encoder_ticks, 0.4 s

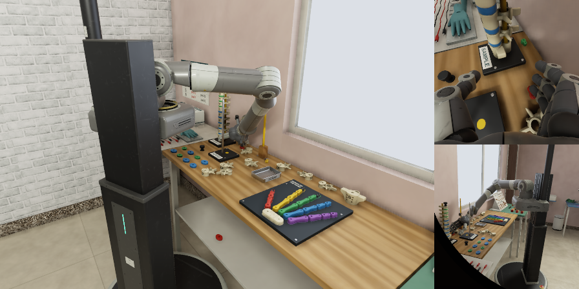R joints 57 90 50 98 20 8 -29, 681 46 60, 51 63 -59, 73 -68 -9, 111, tips 0 -68 176, 30 66 178, 0 66 178, -30 66 178. Torso joints 876. Base. Camera -665 -705 644, 78 50 -37, 54 -84 0
2696,3071,2617,3167,2277,2134,1723,111,0,-68,176,30,66,178,0,66,178,-30,66,178,876,0,0,2048

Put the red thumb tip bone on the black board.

2700,3067,2626,3174,2282,2134,1728,110,0,-69,176,30,65,178,0,66,178,-30,66,178,876,0,0,2048
